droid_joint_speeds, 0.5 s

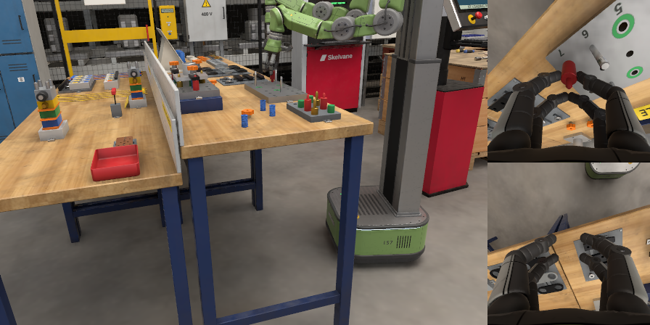R joints 26 8 85 25 107 163 -9, 511 -407 1070, 0 0 -100, 0 100 0, 36, tips 18 -26 146, 18 26 147, -18 26 147, -18 -26 147. L joints -30 3 68 38 38 -118 -43, 548 -63 958, 20 -8 -98, 38 93 0, 18, tips 18 17 146, 18 -17 146, -18 -6 142, -18 5 142. Torso joints 748. Base. Camera 666 1796 1225, 1 -93 -37, -100 0 -4

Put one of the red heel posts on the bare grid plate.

[0.00, 0.00, 0.00, 0.00, 0.00, 0.00, 0.00, 0.72, 0.000, 0.000, 0.000, 0.000, 0.000, 0.000, 0.000, 0.000, 0.000, 0.000, 0.000, 0.000, 0.00, -0.01, -0.05, 0.01, -0.04, 0.07, -0.04, 0.98, 0.000, 0.015, 0.007, 0.000, -0.023, 0.010, 0.000, -0.009, 0.006, 0.000, 0.008, 0.006, 0.000, 0.000, 0.000, 0.000]
